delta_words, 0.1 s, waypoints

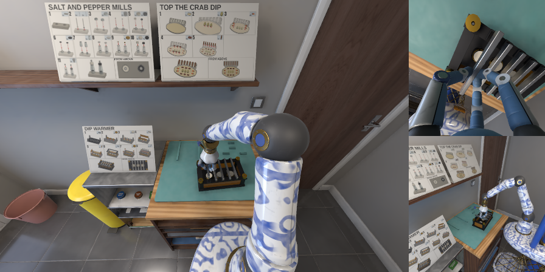R 25 614 452, -2 100 5, 99 1 12, 3, tips 0 -16 146, 5 4 145, -5 4 145. Base. Camera 754, 0 65 76, 100 0 0

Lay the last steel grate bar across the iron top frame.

R down 4 tipaway 0 open 22t500525485i472483474m528483474 B500500500
